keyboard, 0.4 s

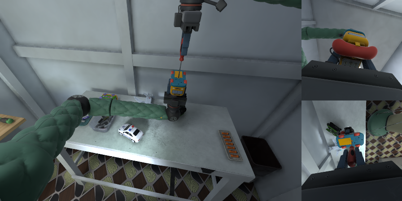R 121 145 467, 0 100 1, -6 2 -100, 22. L 123 294 488, 0 -100 -1, -99 0 16, 57. Base. Head 9 39. Camera 690, 0 64 77, 100 0 0

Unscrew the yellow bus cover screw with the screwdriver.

R> a1 w2 q48 x22 L> x10
